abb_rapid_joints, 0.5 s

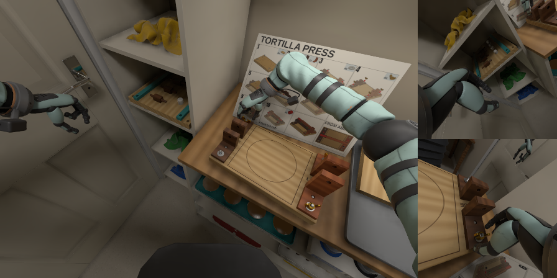R joints 72 42 -52 65 133 -92 -39, 573 -129 62, 0 0 -100, -12 99 0, 25, tips 13 13 105, 13 65 105, 5 37 63. L joints 76 111 -68 128 106 -51 34, 431 337 177, 0 0 -100, -93 36 0, 12, tips 12 -22 104, 13 -57 106, 6 -36 62. Torso joints 230. Base. Camera 147 2 496, 60 1 -80, 1 -100 0
T_ROB_R: MoveAbsJ [72.4,42.4,-52.0,65.4,133.2,-92.1,-39.2], vmax, fine, tool0;
T_ROB_R: g_MoveTo 25.3;
T_ROB_R: Set_thumb [12.6,13.0,104.5];
T_ROB_R: Set_index [13.0,65.0,105.3];
T_ROB_R: Set_middle [5.4,36.7,62.6];
T_ROB_L: MoveAbsJ [76.0,111.3,-68.1,128.0,106.0,-50.9,33.8], vmax, fine, tool0;
T_ROB_L: g_MoveTo 12.3;
T_ROB_L: Set_thumb [12.4,-21.6,104.4];
T_ROB_L: Set_index [12.6,-56.8,105.7];
T_ROB_L: Set_middle [5.6,-36.3,62.2];
Set_torso [230.1];
Set_base [0.0,0.0,0.0];

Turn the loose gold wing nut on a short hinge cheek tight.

T_ROB_R: MoveAbsJ [72.0,42.0,-52.0,64.8,132.9,-92.1,-40.3], vmax, fine, tool0;
T_ROB_R: g_MoveTo 12.7;
T_ROB_R: Set_thumb [12.7,23.7,103.3];
T_ROB_R: Set_index [13.1,54.6,104.2];
T_ROB_R: Set_middle [5.0,36.5,60.7];
T_ROB_L: MoveAbsJ [76.0,111.3,-68.1,128.0,106.0,-50.8,33.8], vmax, fine, tool0;
T_ROB_L: g_MoveTo 12.2;
T_ROB_L: Set_thumb [12.0,-21.2,104.4];
T_ROB_L: Set_index [12.6,-57.5,105.8];
T_ROB_L: Set_middle [5.5,-36.7,61.9];
Set_base [-0.1,0.0,0.0];
